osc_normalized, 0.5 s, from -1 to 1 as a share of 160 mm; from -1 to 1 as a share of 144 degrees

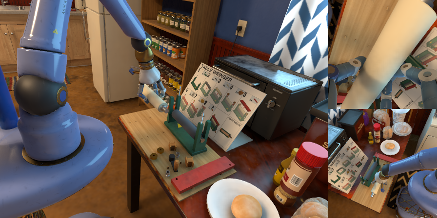R 458 175 195, 29 2 -96, 96 3 29, 36, tips 0 -37 147, 13 16 142, -13 16 143. Base. Camera 101 -522 606, 44 74 -51, 88 -46 9

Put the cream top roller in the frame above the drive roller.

[0.517, -0.366, 0.297, 0.002, -0.016, -0.008, 0.71, 0.000, 0.025, -0.007, -0.029, -0.014, -0.010, 0.024, -0.014, -0.011, 0.000, 0.000, 0.000]
